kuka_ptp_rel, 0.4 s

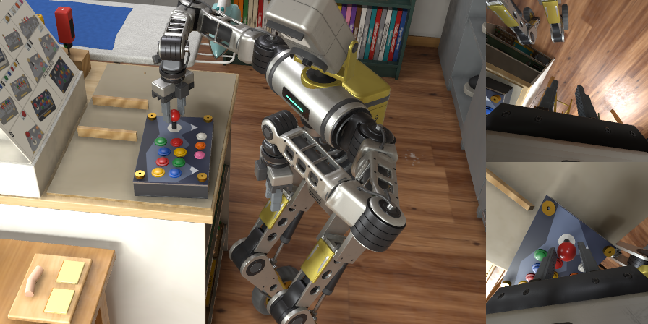R joints 94 74 -80 131 -80 100 131, 316 -273 973, 0 0 -100, -95 -30 0, 42. L joints 104 56 -78 136 -67 100 -113, 279 179 1017, 0 0 -100, 29 96 0, 34. Torso joints 365. Base. Camera 919 1088 2071, -40 -65 -65, -87 49 4

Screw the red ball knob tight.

R: PTP_REL {A1 -1.55, A2 0.03, A3 1.46, A4 -0.12, A5 -0.19, A6 0.21, A7 -48.81}
L: PTP_REL {A1 -0.08, A2 0.02, A3 -0.05, A4 0.06, A5 -0.11, A6 -0.06, A7 0.01}
